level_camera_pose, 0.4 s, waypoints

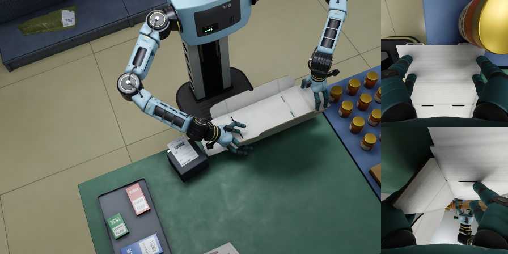R 31 1551 822, 77 63 10, -20 9 97, 93, tips 18 -55 130, 19 54 131, -19 55 131, -19 -55 131. L 328 1573 1021, 0 100 0, 36 0 -93, 105, tips 18 60 131, 19 -61 131, -19 -61 131, -19 61 131. Base. Camera 2368, -10 86 50, 99 12 0
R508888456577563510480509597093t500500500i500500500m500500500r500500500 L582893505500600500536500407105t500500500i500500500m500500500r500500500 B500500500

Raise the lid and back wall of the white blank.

R509889467579562498495509600093t500501501r500501501 L582896506501600500535500406090t500500501i500505501m500502501r500495502
